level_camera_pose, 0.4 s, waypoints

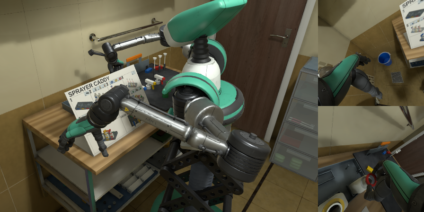R -233 652 1384, 1 100 0, 14 0 99, 22, tips 16 21 106, 17 72 108, 6 45 64, -10 42 58, -22 41 53. L -191 515 594, 1 100 0, 96 -1 -27, 96, tips 15 12 123, 21 -106 124, 4 -106 125, -12 -107 122, -28 -104 102. Base. Camera 797, 2 52 86, 100 -4 0
R442663596501600500514500599022t500500500i500500500m500500500r500500500l500500500 L452629399501600500596499473096t500500500i500500500m500500500r500500500l500500500 B500500500

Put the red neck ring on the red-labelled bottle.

R442664596501600500514500599007t500503499i501495499 L452629399500600500596500473096
